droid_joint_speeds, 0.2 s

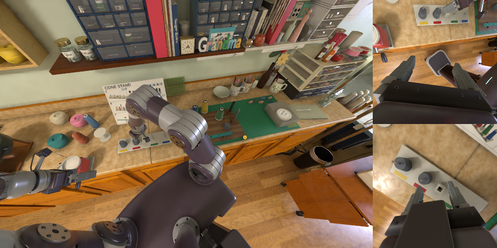R joints -18 33 39 83 3 6 -3, 508 -43 98, 31 11 -94, 31 -95 0, 63. L joints 25 12 7 127 37 45 83, 359 224 278, 13 -42 -90, -69 -68 22, 94. Torso joints 879. Base. Head -38 56. Camera -2 -42 828, 44 -35 -83, -62 -79 0

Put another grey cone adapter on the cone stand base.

[0.42, -0.45, 0.29, 0.45, 0.21, -0.26, -0.21, 0.33, 0.00, 0.01, 0.00, -0.01, 0.00, 0.00, 0.00, 0.00, 0.000, 0.000, 0.000, 0.00, 0.00, 0.00]
